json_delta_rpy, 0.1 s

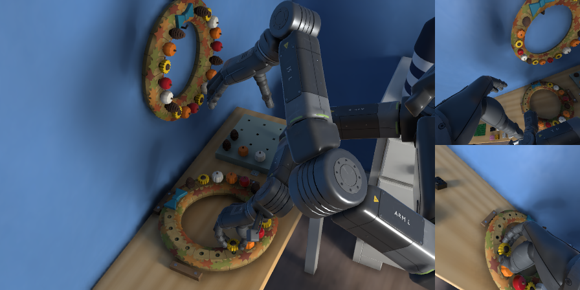R 516 60 82, 0 0 -100, 99 -17 0, 25, tips 16 26 124, 24 66 125, 6 67 125, -10 43 56, -22 42 51. L 500 -12 481, 0 0 -100, -100 0 0, 96, tips 15 12 123, 21 -106 124, 4 -106 125, -13 -107 122, -28 -104 102. Base. Camera 315 853 1139, 21 -72 -66, -97 -23 -5

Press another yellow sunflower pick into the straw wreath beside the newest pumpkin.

{"right": {"position": {"x": 0.4, "y": 0.2, "z": -2.6}, "grip": 0.11}}
